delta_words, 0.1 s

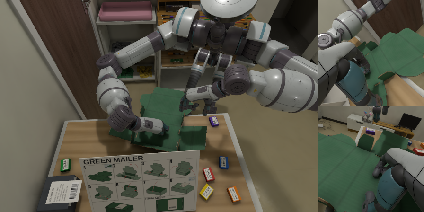R -19 804 463, 4 96 28, 99 0 -15, 26, tips 24 26 133, 25 91 135, 9 55 93. L 162 666 485, -2 100 -8, 97 0 -22, 57, tips 21 -6 153, 21 -112 155, 8 -54 93. Base. Camera 818, 1 79 61, 100 -1 0

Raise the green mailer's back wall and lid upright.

R down 15 tipaway 1 open 8t495495502i498507504m500500500 L left 7 down 8 away 2 tipaway 0 close 14t500489500i500509500m500500500
